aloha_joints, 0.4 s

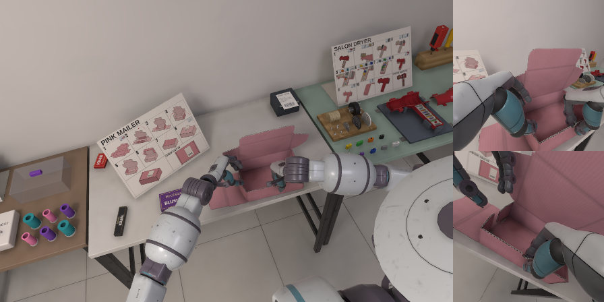R joints 62 30 -66 113 25 -93 72, 628 -9 916, -8 1 -100, 99 -9 -8, 0, tips 21 47 153, 29 64 154, 6 64 154. L joints 51 55 -47 110 67 -37 36, 686 140 1007, 3 -60 -80, -95 22 -20, 45, tips 21 -25 153, 30 -91 154, 6 -90 155. Torso joints 535. Base. Camera -27 309 2029, 63 -12 -77, -31 -94 -11
[0.890, 0.956, -0.813, 1.915, 1.169, -0.640, 0.628, 0.38, 0.021, -0.025, 0.153, 0.030, -0.091, 0.154, 0.006, -0.090, 0.155, 1.088, 0.528, -1.154, 1.966, 0.445, -1.623, 1.252, 0.00, 0.021, 0.047, 0.153, 0.029, 0.064, 0.154, 0.006, 0.064, 0.154, 0.535, 0.000, 0.000, 0.000]

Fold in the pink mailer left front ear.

[0.972, 0.818, -0.841, 1.881, 1.027, -0.697, 0.618, 0.38, 0.021, -0.025, 0.153, 0.030, -0.091, 0.154, 0.006, -0.090, 0.155, 1.083, 0.527, -1.160, 1.959, 0.443, -1.619, 1.252, 0.00, 0.025, 0.078, 0.139, 0.028, 0.043, 0.144, 0.006, 0.055, 0.149, 0.534, 0.000, 0.000, 0.000]
